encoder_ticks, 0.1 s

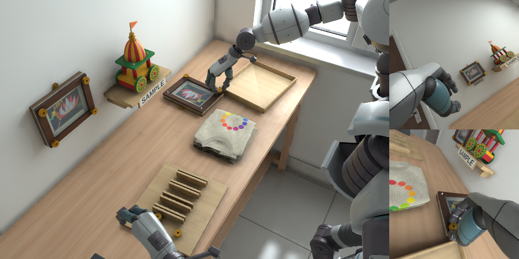R joints 101 63 -105 90 103 -32 -29, 730 -358 54, -1 -1 -100, 70 72 -1, 16, tips 21 39 152, 33 76 154, 8 74 153. L joints 122 112 -130 129 -81 -20 150, 534 472 247, 75 -15 -64, -63 13 -77, 24, tips 21 -35 153, 30 -80 155, 6 -80 155. Torso joints 490. Base. Camera 115 820 1112, 38 -60 -71, -85 -53 -1
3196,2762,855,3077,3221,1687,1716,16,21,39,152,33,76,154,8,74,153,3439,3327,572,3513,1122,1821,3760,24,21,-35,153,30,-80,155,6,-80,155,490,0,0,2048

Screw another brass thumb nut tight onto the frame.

3255,2771,773,3124,3044,1749,2003,1,23,57,147,32,66,151,8,68,150,3439,3328,576,3515,1125,1824,3758,24,21,-35,153,30,-80,154,6,-80,155,489,0,0,2048
